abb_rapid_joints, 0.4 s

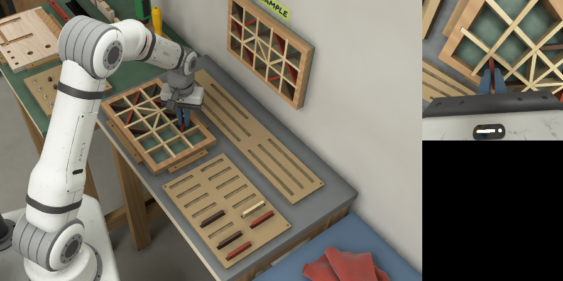R joints -41 30 105 -1 45 -19, 453 342 29, 0 -1 -100, -87 49 0, 7. Torso joints 480. Camera 195 -602 1049, 23 62 -75, 94 -34 0
MoveAbsJ [-41.1,30.1,104.9,-0.5,45.3,-18.8], vmax, fine, tool0;
g_MoveTo 6.9;
Set_torso [479.8];

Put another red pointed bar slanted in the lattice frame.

MoveAbsJ [-41.1,31.5,105.3,-0.5,43.5,-18.8], vmax, fine, tool0;
g_MoveTo 0.0;
